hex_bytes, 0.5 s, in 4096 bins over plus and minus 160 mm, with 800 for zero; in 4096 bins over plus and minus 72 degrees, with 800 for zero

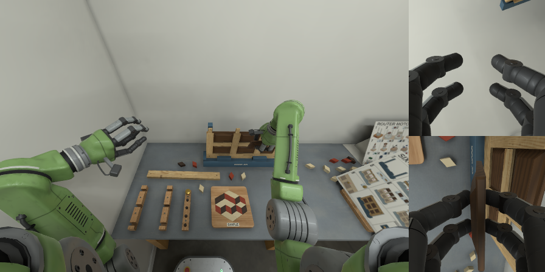R 265 504 445, -1 95 32, -3 -32 95, 7, tips 18 -11 146, 18 12 146, -18 12 146, -18 -11 146. L -206 306 327, 55 23 80, -40 92 1, 29, tips 18 23 147, 18 -23 147, -18 -23 147, -18 23 147. Base. Head 0 45. Camera 827, 0 71 71, 100 0 0

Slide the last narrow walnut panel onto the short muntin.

365B066E57997FF7F6FFF8008008008008008008008008008008008008037FE803800800800C41800800800800800800800800800800800800800800800800800
